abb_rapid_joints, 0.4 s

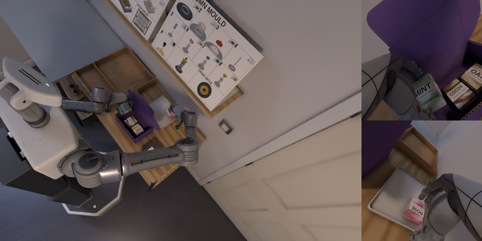R joints 78 43 -122 73 5 25 62, 679 -133 107, 11 4 -99, 11 99 6, 69, tips 12 8 134, 25 93 135, 7 94 135, -11 43 71. L joints 2 21 -46 132 -9 -84 42, 444 97 129, 5 -7 -100, -98 17 -7, 65, tips 12 -10 134, 26 -91 136, 7 -91 135, -11 -47 60. Torso joints 916. Base. Camera 127 -466 1400, 39 20 -90, 75 -64 19
T_ROB_R: MoveAbsJ [78.1,43.3,-122.2,72.9,5.4,24.5,62.5], vmax, fine, tool0;
T_ROB_R: g_MoveTo 69.3;
T_ROB_R: Set_thumb [11.6,8.1,134.0];
T_ROB_R: Set_index [25.2,93.4,135.2];
T_ROB_R: Set_middle [6.9,93.8,135.1];
T_ROB_R: Set_ring [-10.6,43.2,71.0];
T_ROB_L: MoveAbsJ [1.5,20.5,-45.8,132.0,-8.9,-84.5,41.9], vmax, fine, tool0;
T_ROB_L: g_MoveTo 65.0;
T_ROB_L: Set_thumb [11.9,-10.0,133.9];
T_ROB_L: Set_index [25.7,-91.1,135.6];
T_ROB_L: Set_middle [6.6,-91.2,135.2];
T_ROB_L: Set_ring [-10.6,-46.8,60.4];
Set_torso [915.5];
Set_base [0.0,0.0,0.0];

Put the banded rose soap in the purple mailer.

T_ROB_R: MoveAbsJ [79.0,31.0,-126.1,58.0,6.5,30.5,63.3], vmax, fine, tool0;
T_ROB_R: g_MoveTo 69.4;
T_ROB_R: Set_thumb [11.5,7.7,134.0];
T_ROB_R: Set_middle [6.9,93.2,135.2];
T_ROB_R: Set_ring [-10.6,43.1,71.1];
T_ROB_L: MoveAbsJ [8.3,9.6,-53.7,122.5,-19.0,-97.9,52.0], vmax, fine, tool0;
T_ROB_L: g_MoveTo 49.9;
T_ROB_L: Set_thumb [10.9,-28.0,132.9];
T_ROB_L: Set_index [25.5,-82.9,134.7];
T_ROB_L: Set_middle [6.6,-82.0,133.3];
T_ROB_L: Set_ring [-10.6,-46.9,60.4];
